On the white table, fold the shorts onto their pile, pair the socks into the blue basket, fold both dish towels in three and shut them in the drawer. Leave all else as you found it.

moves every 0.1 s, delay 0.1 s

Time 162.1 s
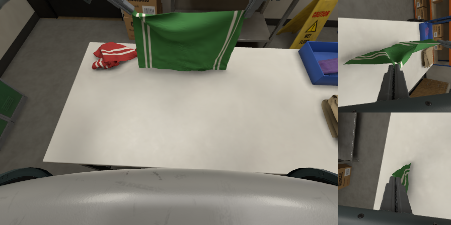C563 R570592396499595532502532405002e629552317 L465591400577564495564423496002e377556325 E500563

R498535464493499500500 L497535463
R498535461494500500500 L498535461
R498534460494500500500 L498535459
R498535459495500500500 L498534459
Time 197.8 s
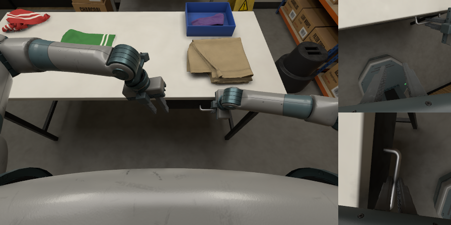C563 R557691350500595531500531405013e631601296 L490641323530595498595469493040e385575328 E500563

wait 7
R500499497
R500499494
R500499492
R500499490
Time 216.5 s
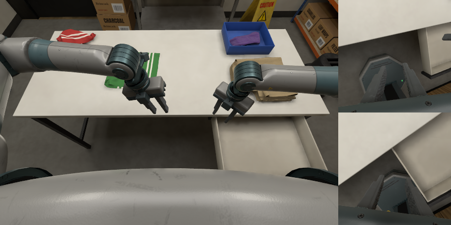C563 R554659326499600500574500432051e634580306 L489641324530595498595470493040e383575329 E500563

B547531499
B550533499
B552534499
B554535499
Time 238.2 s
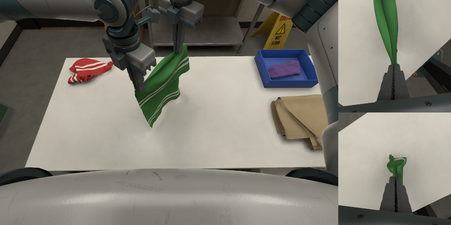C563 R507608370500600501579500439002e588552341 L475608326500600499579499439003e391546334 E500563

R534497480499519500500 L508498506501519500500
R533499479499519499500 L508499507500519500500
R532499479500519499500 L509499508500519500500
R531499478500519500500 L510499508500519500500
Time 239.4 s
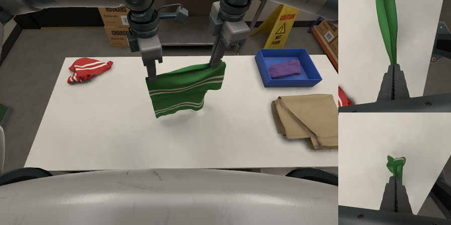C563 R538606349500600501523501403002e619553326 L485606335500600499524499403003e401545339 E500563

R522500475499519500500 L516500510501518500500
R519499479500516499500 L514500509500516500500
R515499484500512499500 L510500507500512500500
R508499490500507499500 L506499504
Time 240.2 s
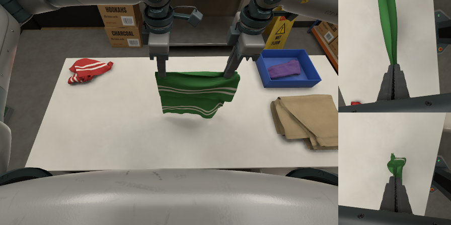C563 R548607340500600500497500400002e628553318 L492607340500600500497500400003e408546341 E500563

hold
hold
hold
hold
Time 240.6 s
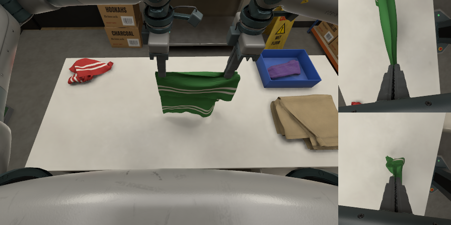C563 R548607340500600500497500400002e628553318 L492607340500600500497500400003e408546341 E500563

hold
R498499499 L497499498
hold
R498499499
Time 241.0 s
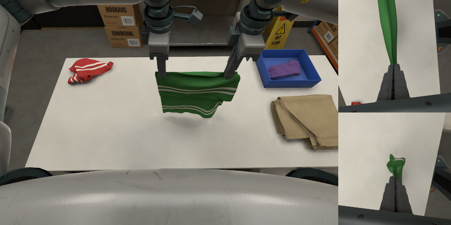C563 R548607340500600500497500400002e628553318 L492607340500600500497500400003e408546341 E500563

R498499499
hold
hold
hold
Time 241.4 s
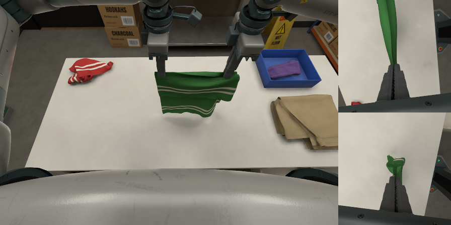C563 R547607340500600500497500400002e628553319 L492607340500600500497500400003e408546341 E500563

hold
hold
hold
hold
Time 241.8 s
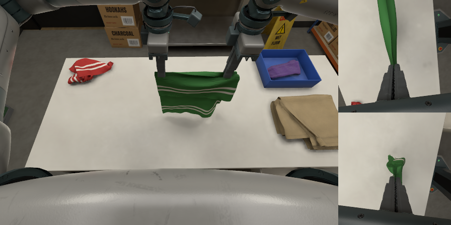C563 R547607340500600500497500400002e628553319 L492607340500600500497500400003e408546341 E500563

hold
hold
hold
hold
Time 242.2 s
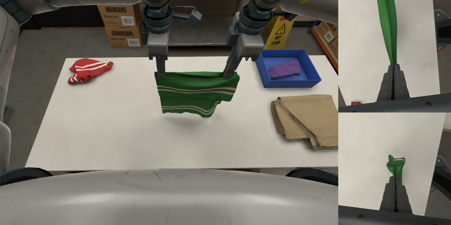C563 R547607340500600500497500400002e628553319 L492607340500600500497500400003e408546341 E500563

hold
hold
hold
hold
B496497500
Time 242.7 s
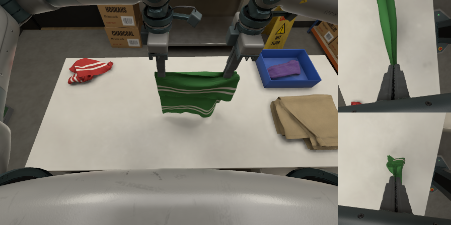C563 R547607340500600500497500400002e628553319 L492607340500600500497500400003e408546341 E500563

B490491500
B482485500
B474479500
B467474500
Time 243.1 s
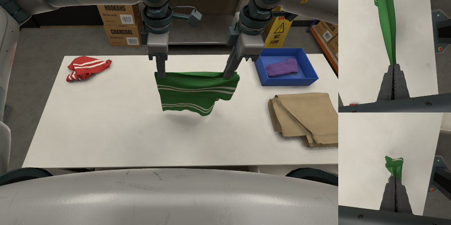C563 R548607339501600500497500400002e629553317 L492607340500600499497499400003e409546339 E500563

B462469501
B457465501
B453461500
B450459500
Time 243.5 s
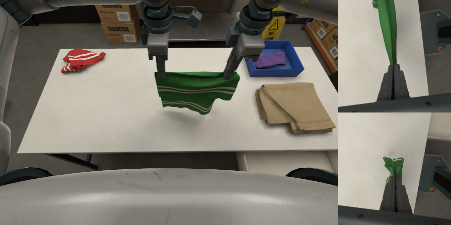C563 R548607340501600500497500400002e626553321 L492607340500600500497500400003e406546343 E500563

B448457500
B446456500
B446457500
B448458501
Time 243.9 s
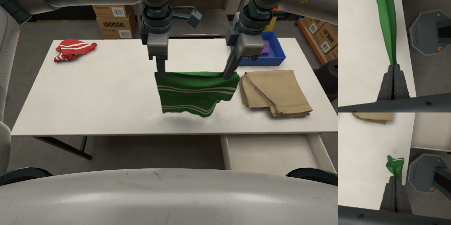C563 R547607340500600500497500400002e628553318 L492607340500600500497500400003e408546341 E500563

B451460500
B454463500
B459466500
B464470501
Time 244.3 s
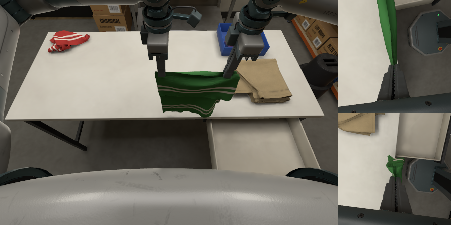C563 R547607340500600500497500400002e627553319 L492607341499600500497500400003e407546341 E500563

L498500500 B470475500
B477481500
B484487500
B492493500
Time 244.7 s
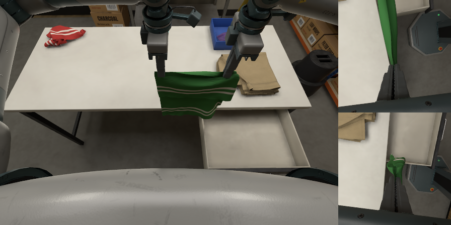C563 R547607341500600500497500400002e626553321 L491607341499600500497500400003e406546343 E500563

B497496500
B499491500
B497480500
B495469500
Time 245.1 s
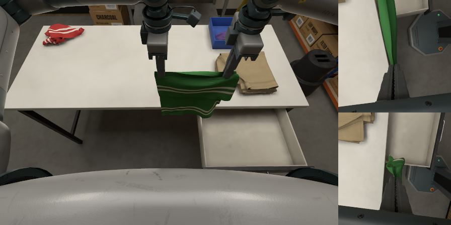C563 R547607340501600500497500400002e629553319 L492607341500600499497499400003e408546341 E500563

B493459500
B491451499
B490444499
B490440500
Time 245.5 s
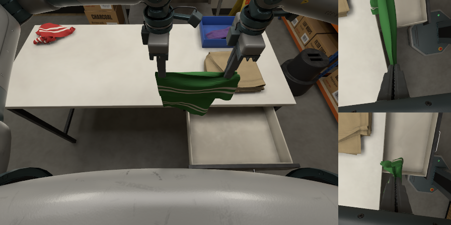C563 R548607340501600500497500400002e625553319 L492607340500600500497500400003e405546342 E500563

B490438500
B490437500
B490437499
B490439499
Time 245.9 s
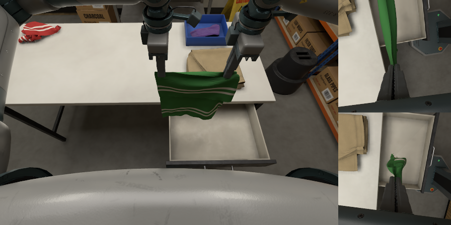C563 R547607340501600500497500400002e628553319 L492607340500600500497499400003e408546341 E500563

B491443499
B492449500
B493456500
B494465500
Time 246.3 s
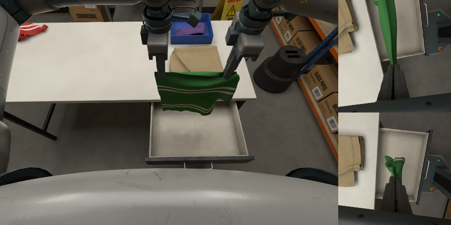C563 R547607340500600500497500400002e624553319 L491607341499600500497500400003e404546342 E500563

L496499499500500499500 B496475499
B497486499
hold
hold
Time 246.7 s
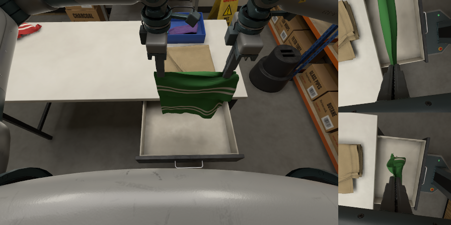C563 R546607340500600500497500400002e626553319 L491607341500600500497500400003e405546341 E500563

hold
hold
hold
hold
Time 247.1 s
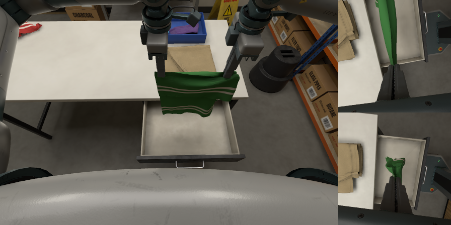C563 R548607340501600500497500400002e628553319 L492607340500600499497499400003e408546341 E500563

hold
hold
hold
hold
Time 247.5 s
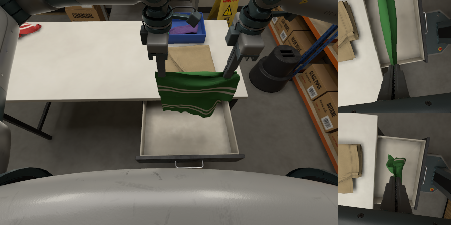C563 R547607340500600500497500400002e628553319 L492607340500600500497500400003e407546341 E500563

hold
hold
hold
hold
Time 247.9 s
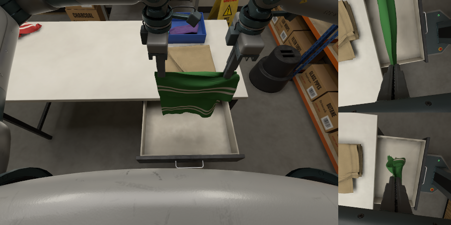C563 R547607340500600500497500400002e628553319 L492607340500600500497500400003e407546341 E500563

hold
hold
hold
hold
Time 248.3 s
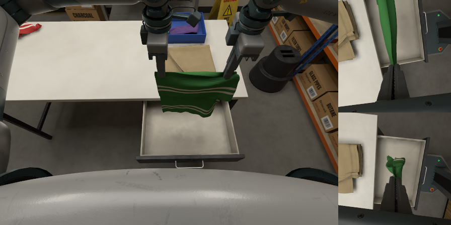C563 R547607340500600500497500400002e628553319 L492607340500600500497500400003e407546341 E500563

hold
hold
hold
hold
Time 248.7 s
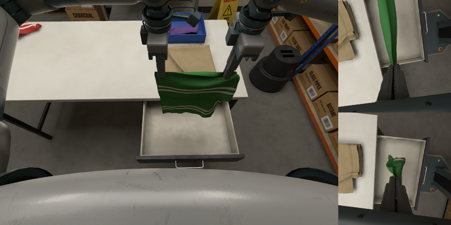C563 R547607340500600500497500400002e628553319 L492607340500600500497500400003e407546341 E500563

hold
hold
hold
hold
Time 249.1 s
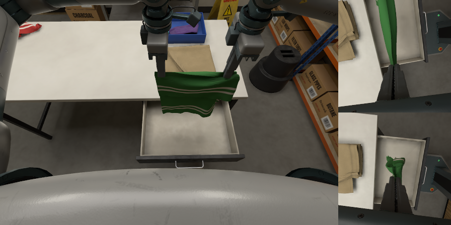C563 R547607340500600500497500400002e628553319 L492607340500600500497500400003e407546341 E500563

hold
hold
hold
hold
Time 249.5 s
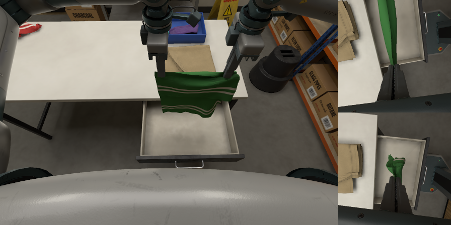C563 R547607340500600500497500400002e628553319 L492607340500600500497500400003e407546341 E500563

hold
hold
hold
hold
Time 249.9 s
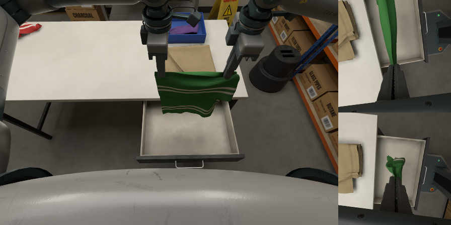C563 R547607340500600500497500400002e628553319 L492607340500600500497500400003e407546341 E500563

hold
hold
hold
hold
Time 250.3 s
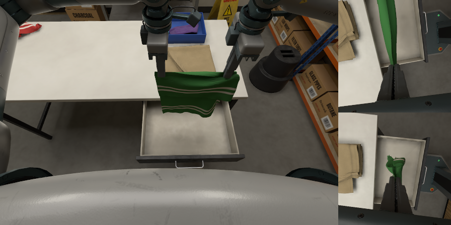C563 R547607340500600500497500400002e628553319 L492607340500600500497500400003e407546341 E500563

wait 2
R499503494 L499504494
R499508489499500500500 L499509489499500500500
R500515483498500500500 L499515482498500500500
R500520478497499500500 L500520477497500500500
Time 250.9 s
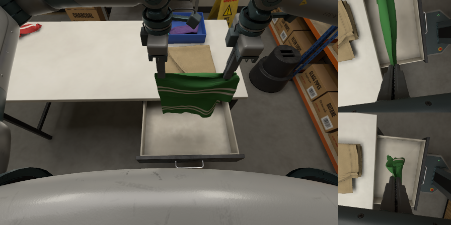C563 R547608339500600500497500400002e628553318 L492608339500600499497499400003e407547341 E500563

R500523475497499500500 L500523474497499500500
R500524474496499500500 L500524472497499500500
R499524473 L499524472497499500500
R499524473496500500500 L499525472496500500500
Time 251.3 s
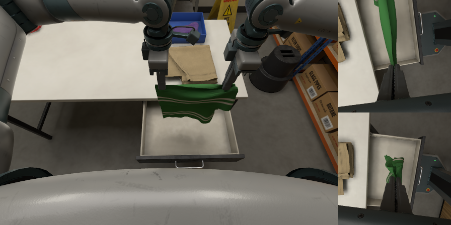C563 R547616332500600497498497400002e629558317 L492615332500600496498496400003e408552341 E500563

R499525473496499500500 L499525472496500500500
R499524474 L499525473496499500500
R500524474497499500500 L499525473497499500500
R500524473497499500500 L499525472497499500500
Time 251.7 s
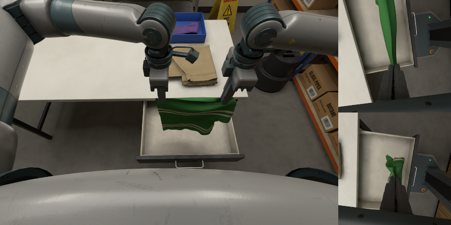C563 R547624324500600493499493400002e630564315 L492624323500600492498492400003e408559341 E500563

R500525474496500500500 L500525472497500500500
R499525474496500500500 L500525473497500500500
R499526476496500500500 L500526475496500500500
R499527477495500500500e501516494 L499527477495500500500
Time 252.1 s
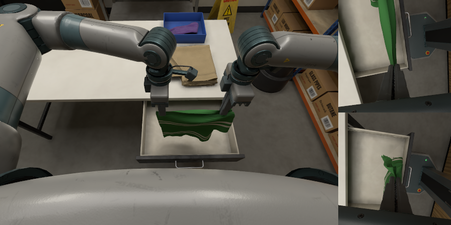C563 R548632315500599489499489401002e631570313 L492632315500599489499489401003e409566340 E500563

R499529482495500500500 L499529482495500500500
R499529489496500500500 L499529490496500500500
R500528501 L499528501
R499525512 L499526512
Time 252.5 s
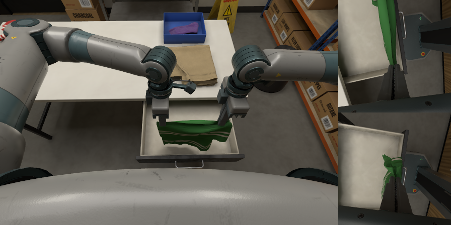C563 R547642310500599484499484401002e631575311 L492642309500599484499484401003e410574338 E500563

R499522521 L499522521
R499519527 L498519526
R499516530 L498516530500500499500
R499513532 L498513532
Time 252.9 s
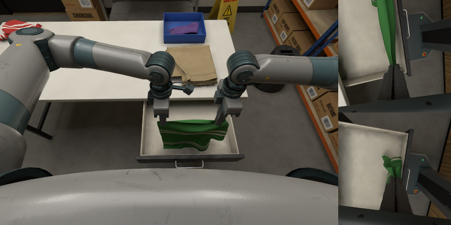C563 R547650315500598482499482402002e630579311 L492650314500598483499483402003e408578337 E500563

R499510533 L498511533
R499509533 L498510534
R499508534 L499509534
R499508534 L499509534
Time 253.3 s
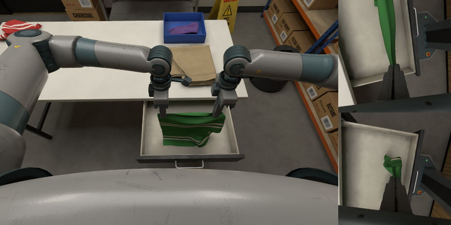C563 R547654326500598482499482402002e628580312 L492654325500598482499482402003e407579336 E500563

R499508534 L499508534e506496503
R499509534 L499509534501500500500
R498509534502500500500 L498508534502500500500
R498509534503500500500e487499511 L498509534503500500500
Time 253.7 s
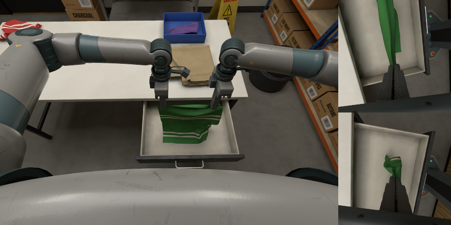C563 R547657337500598482499482402002e624581315 L492657337500598482499482402003e408578337 E500563

R499509534503500500500 L498509534504500500500
R499509534504500500500 L499509534504500500500
R499510534504500500500 L499511533504500500500
R499513532504500500500 L499513532504500500500
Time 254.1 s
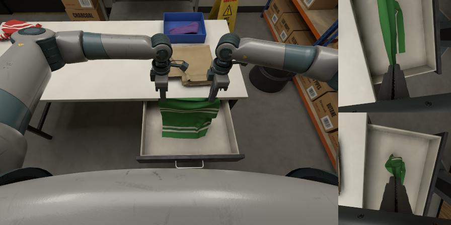C563 R547661348500599485499485401002e621581318 L492661348500599485499485401003e410578337 E500563

R499518529505500500500 L499518529505500500500
R499523525506500500500 L499522525506500500500
R499526521507500500500 L499527521506500500500
R499529517507500500500 L499529517507500500500
